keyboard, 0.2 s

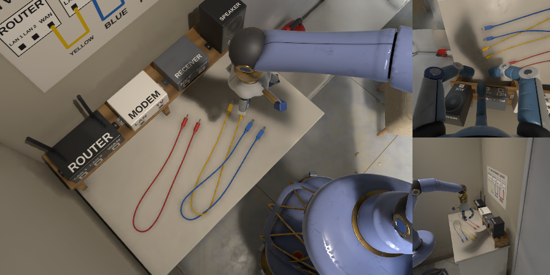R 98 780 347, 11 99 13, -97 14 -21, 28, tips 0 -22 133, 19 11 133, -19 11 133. Camera 996, -1 96 28, 100 1 0

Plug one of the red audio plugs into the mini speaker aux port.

> a29 f26 s4 i3 q13 l6
